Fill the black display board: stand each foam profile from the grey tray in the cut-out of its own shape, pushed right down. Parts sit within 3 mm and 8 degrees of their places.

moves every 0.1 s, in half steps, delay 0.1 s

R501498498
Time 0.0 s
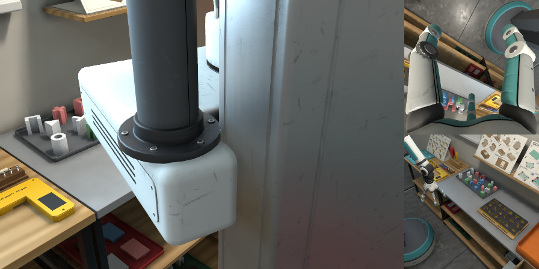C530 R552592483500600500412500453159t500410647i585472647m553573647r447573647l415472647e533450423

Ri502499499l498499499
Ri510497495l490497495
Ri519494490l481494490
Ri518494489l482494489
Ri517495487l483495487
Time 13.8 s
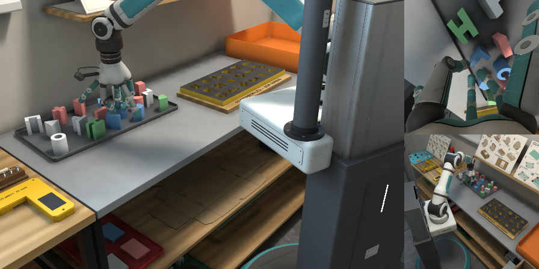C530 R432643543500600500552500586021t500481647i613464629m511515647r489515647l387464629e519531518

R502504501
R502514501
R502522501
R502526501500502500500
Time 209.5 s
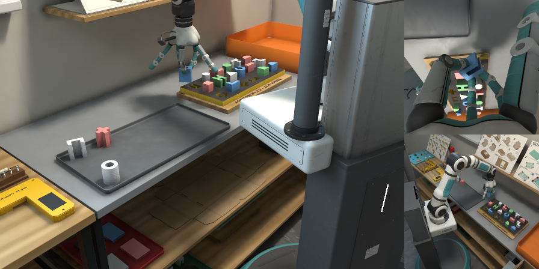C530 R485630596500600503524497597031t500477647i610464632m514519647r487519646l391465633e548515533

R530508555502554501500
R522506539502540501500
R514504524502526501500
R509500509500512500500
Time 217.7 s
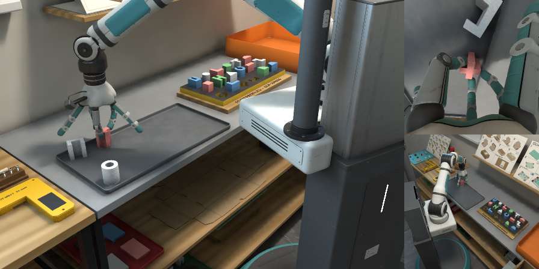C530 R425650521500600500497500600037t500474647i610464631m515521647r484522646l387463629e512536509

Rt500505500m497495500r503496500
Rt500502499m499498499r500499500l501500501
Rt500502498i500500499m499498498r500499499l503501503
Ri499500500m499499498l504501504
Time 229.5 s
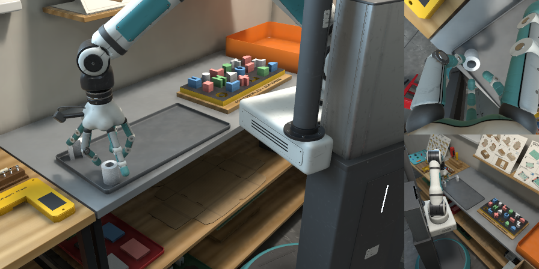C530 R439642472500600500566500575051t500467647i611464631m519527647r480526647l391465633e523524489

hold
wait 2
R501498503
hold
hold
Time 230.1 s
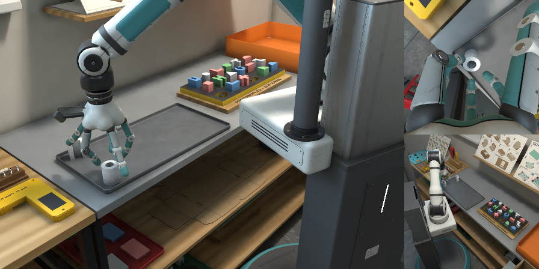C530 R439642472500600500566500575051t500467647i611464631m519527647r480526647l391465633e523524489

hold
R502506501500498500500
R502514501502494501500
R500522500502494501500
R501526498500494500500
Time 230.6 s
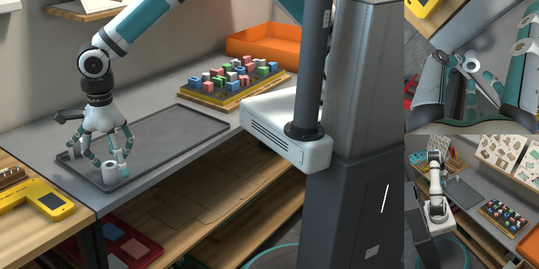C530 R438645473500600500564500577051t500467647i611464631m519527647r480526647l391465633e522526488

R503524499
R502518501
R502508501
hold
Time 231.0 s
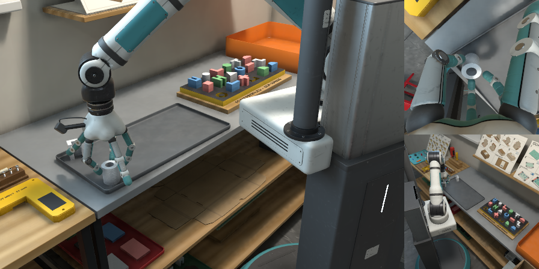C530 R438650472500600500562500578051t500467647i611464631m519527647r480526647l391465633e520527488

hold
Rt500504500i502499498m498496500r502497500
Rt500505500m497495500r503496500
Rt500505500m497495500r503496500
Rt500505500m496495500r503496500
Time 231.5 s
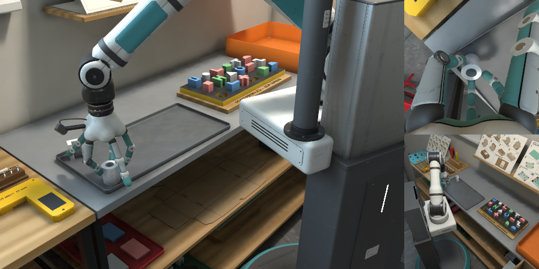C530 R438650472500600500562500578045t500470647i611464631m518524647r482524647l391465633e520528488

Rt500505500m496495500r503496500
Rt500501499m499498499r501499499l497499497
R502494501i500500499
R502484501l498499498
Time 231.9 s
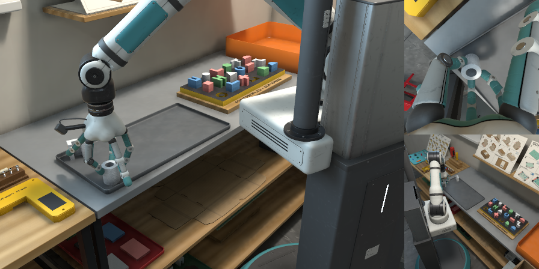C530 R438650472500600500562500578039t500473647i611464631m516522648r484522647l391465633e520527488

R502468501m499500499
R503450499
R503440499i503499497
R500440500i503499497
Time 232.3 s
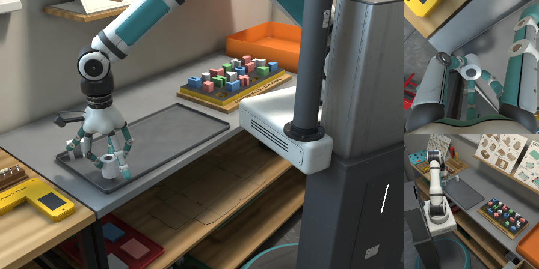C530 R438642472500600500562500578040t500472646i608465634m516522647r483522646l391464633e524524489

R502448501
R502462501m499499500
R502478501
hold
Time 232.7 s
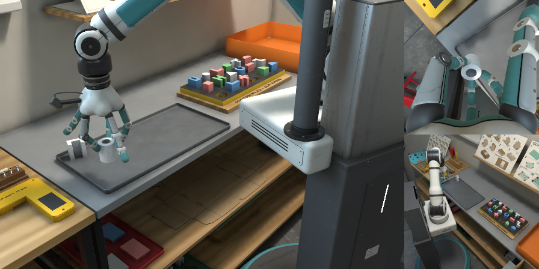C530 R438632473500600500562500578040t500472646i607465634m516522647r483522646l391464633e527521489

R503496499
hold
hold
hold
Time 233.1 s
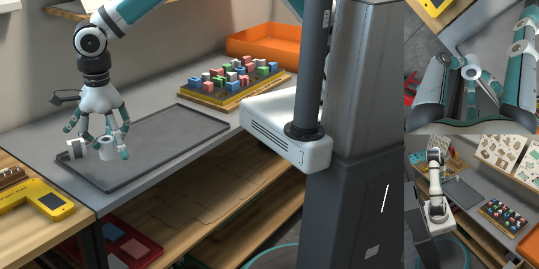C530 R438631472500600500563500578040t500472646i607465634m516522647r483522646l391464633e527521489

R510496515
R523494533r500499500
R543490559
R557488583m500498499
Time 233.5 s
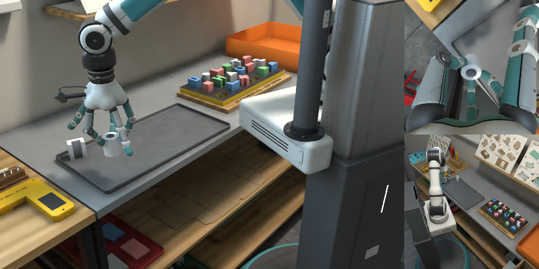C530 R442631477500600500562500578040t500472646i607465634m516522647r483522647l391464633e529519491

R570490601500502500500
R577492610
R579496611502502501500m499499500
R579498611r501499500
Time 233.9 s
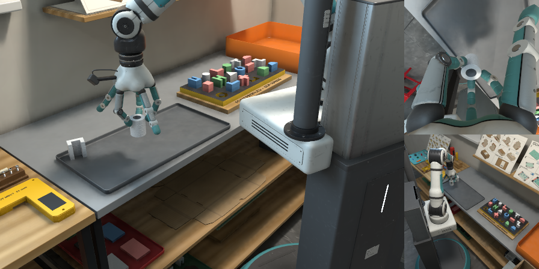C530 R459629503499600500564501577040t500472646i607465634m516521647r483522647l391464633e545510501

R579498611
R578498612m499499499
R580498613503502499500
R580498613
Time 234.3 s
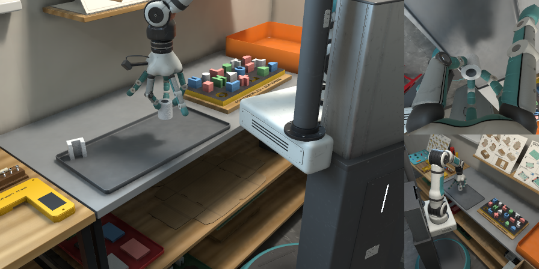C530 R473629525499600500564501577039t500472646i607465634m516521647r483522647l391464633e553507505

R578498612
R578498612
R580500613503502499500
R580500613
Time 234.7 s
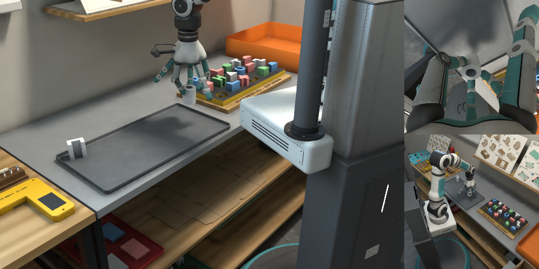C530 R490629551499600500565501576039t500472646i607465634m516521647r483522647l391464633e561505510

R580504613
R576506611503502499500
R571510604
R564510591
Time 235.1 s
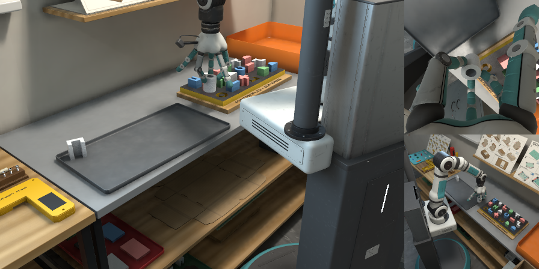C530 R509631578498600501566501575039t500472646i607465634m516521647r483522647l391464633e564505518

R547510569
R529506543
R515502519
R506500506
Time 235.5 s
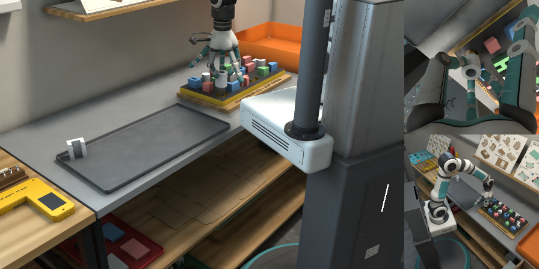C530 R515632588498600501566500575039t500472646i607465634m516521647r483522647l391464633e564507523

hold
hold
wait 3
R502498496
hold
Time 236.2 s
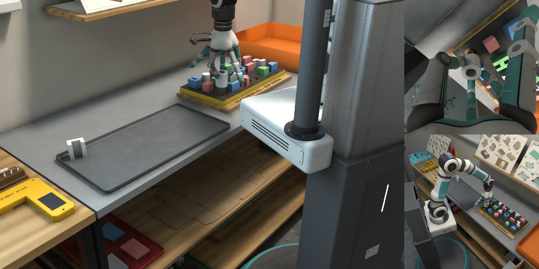C530 R515633589499600502566499575039t500472646i607465634m516521647r483522647l391464633e564507523

hold
hold
R504504500499500502500
R507510499
R508514498502500508500
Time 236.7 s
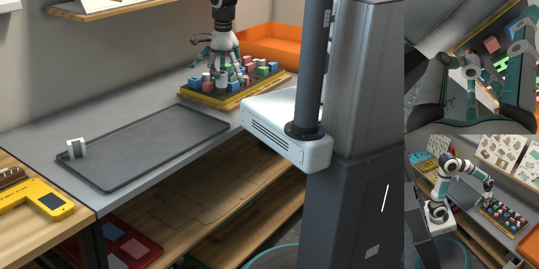C530 R516633589498600501566500575039t500472646i607465634m516521647r483522647l391464633e564507524

R509518496507500517500
R509518496508500518500
R508516498506500514500
R505516498505500507500
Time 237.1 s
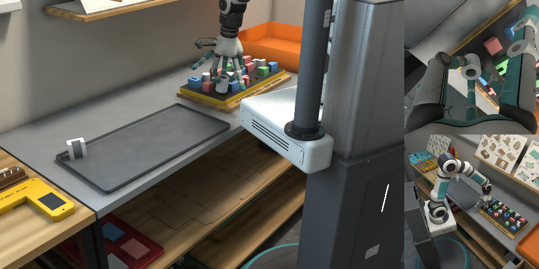C530 R517638588487599506565505576039t500472646i607465634m516521647r483522647l391464633e566506523

R505514498
R506510497
R507508495
R507504495
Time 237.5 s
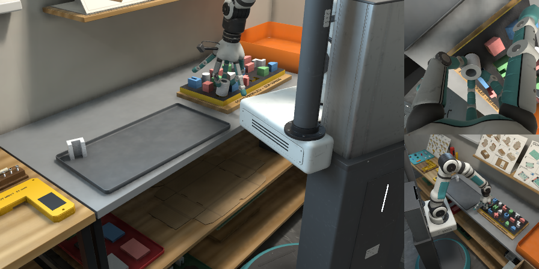C530 R517641588486599507565504576039t500472646i607465634m516521647r483522647l391464633e566506523

R506502497
R504502500
R502504501498500499500
R496506503495500493500
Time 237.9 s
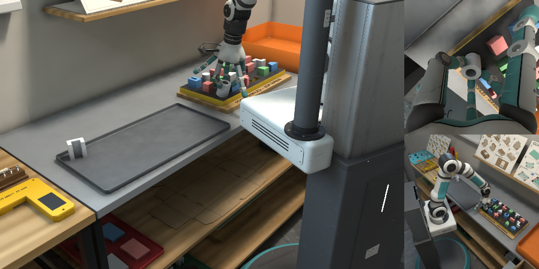C530 R518642587486599506565504576039t500472646i607465634m516521646r483522647l391464633e566507524

R494510503491500486500
R491514504490500481500
R490516506491500479500
R494516503494500486500
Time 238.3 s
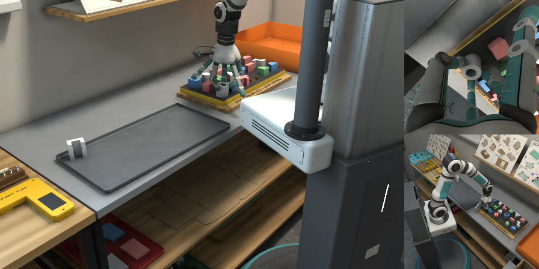C530 R516645588500600500566500575039t500472646i607465634m516521646r483522647l391464633e559510530

R497512501497500494500
hold
R503500499
R503500499500500500500
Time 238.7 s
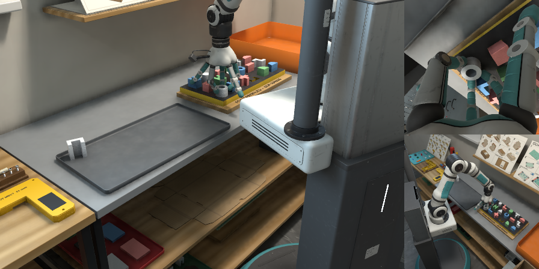C530 R515647589503600498566500575039t500472646i607465634m516521646r483522647l391464633e557512532

hold
Rt500501500i503499497m499500500l499500499
Ri501500499m499500500
Rt500499500i501500500m501500500r500501500l499500500
Rm501501500r499501500
Rt500498500r499501500
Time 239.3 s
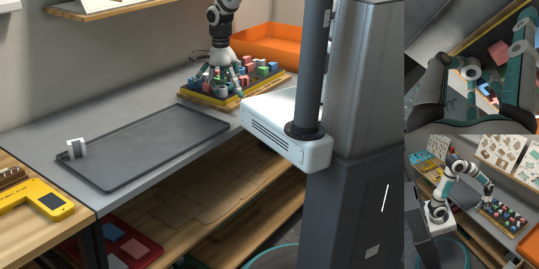C530 R515647589503600498566500575040t500472646i606466636m516522647r483522647l392465634e557512532

R503498499i500499500m501501500r499501500l500499500
Rt500497500i498500502m502503500r498503500l502500502
Rt500498500i503499498m502503500l498499498
Ri505499496l497500497
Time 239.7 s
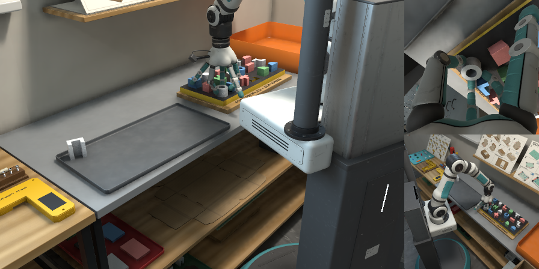C530 R516647589503600498566500575046t500469647i607465635m518524647r481525647l392464633e557512532

Ri505499495l496499496
R503496499i504499496m500501500
R503480499l496499496
R499466497i502499498
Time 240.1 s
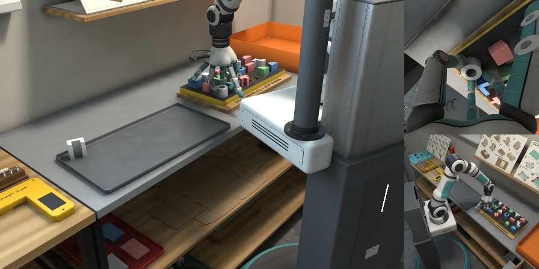C530 R516645589503600498566500575048t500468647i612464630m519526647r481526647l392465633e558511531

R483464486500494500500
R463468471500488500500l494498494
R436478450499480502500
R415488434499474502500l494498494
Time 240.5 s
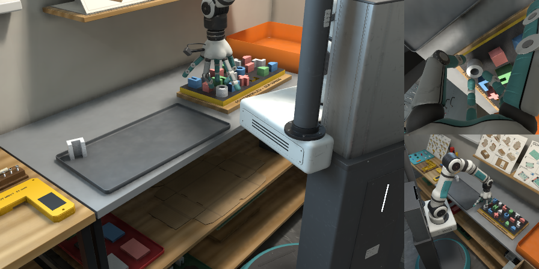C530 R509639584503600499561499579048t500468647i612463629m519526647r481526647l391465633e558510528

R404494425499470502500l496499496
R399496423499468502500
R400498421499468502500l496499496
R400500421499468502500
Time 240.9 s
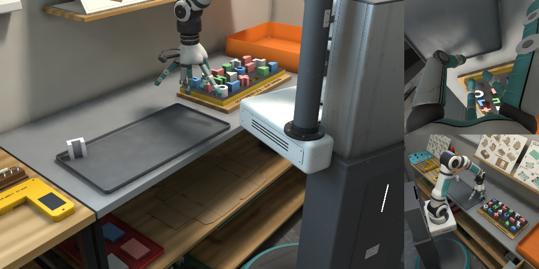C530 R488638567503600499541500591048t500468647i612463629m519526647r481526647l390464632e551510523

R397498422498468504500
R397498422498468504500
R400498421498468504500
R400498421498468504500
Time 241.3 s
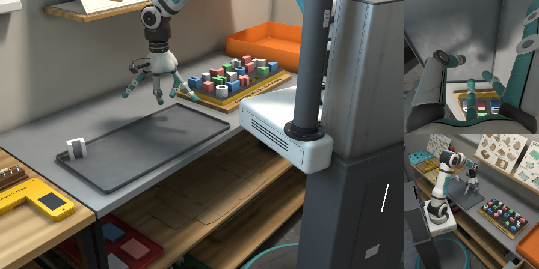C530 R465638550502600499517500599048t500468647i612463629m519526647r481526647l389464631e541514518

R399498423499468502500
R397500422499470502500
R397500422498470504500
R399500423500468504500
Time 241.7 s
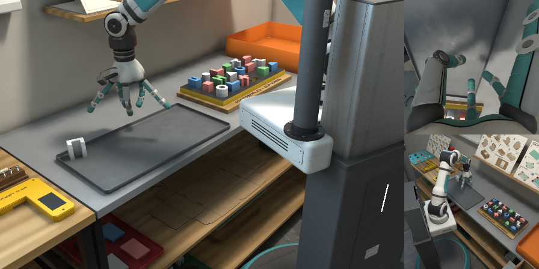C530 R442638532502600499493501600048t500468647i612463629m519526647r481526647l389464631e528521513

R400504424501468503500
R401508422499468502500
R409510428499470502500
R420512438501476503500
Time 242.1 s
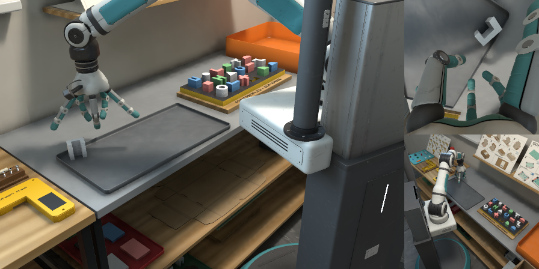C530 R419640514501600500469501595048t500468647i612463629m519526647r481526647l389464631e514534507

R442510455500482504500
R466508470498488504500
R487502486
R497500496
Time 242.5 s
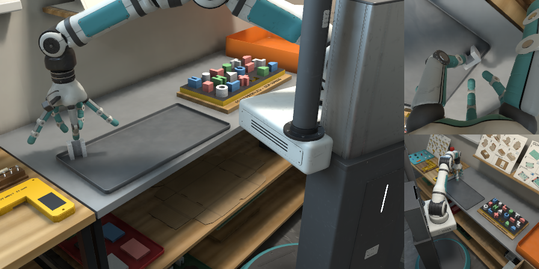C530 R408643505500600500457501591048t500468647i612463629m519526647r481526647l389464631e505546502

hold
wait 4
R504496502
hold
hold
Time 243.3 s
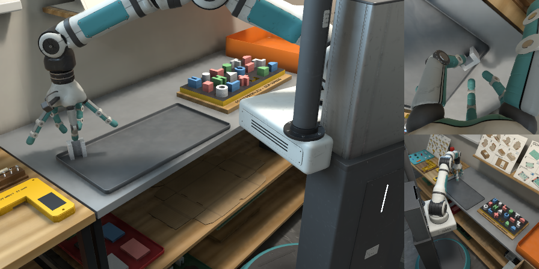C530 R408642506500600499458500591048t500468647i612463629m519526647r481526647l389464631e505546503

hold
R503498499t500503500m498497500r503497500l498499498
R503500499t500507500m496494500r505494500
R503502499t500510500m494492500r507491500
R503502499m494492500r504495499
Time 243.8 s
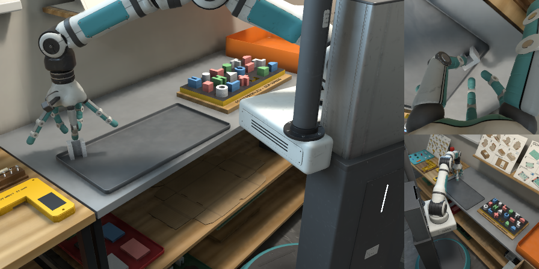C530 R408643506500600499458500591036t500475647i612463629m515521647r485521647l389464631e505546503

R503502499t500505500m497495500r504495499
R503502499t500501499m499499499r502498499
R503502499t500501499i499500501m500500499r502498499l499500499
R503502499t500502500i501500500m499498500r501498500l498499498
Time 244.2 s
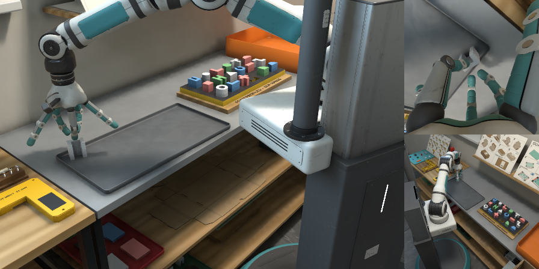C530 R408644506500600499458500591026t500479646i612463629m512517646r488517646l389464631e504547503

R503502499t500500501i499500501m499499500r500499500l498499498
R504504500i498501502r499500500l499500499
R504510500t500501500i500500499m499499500r500499500l498500498
R503514499i502499498l499500499
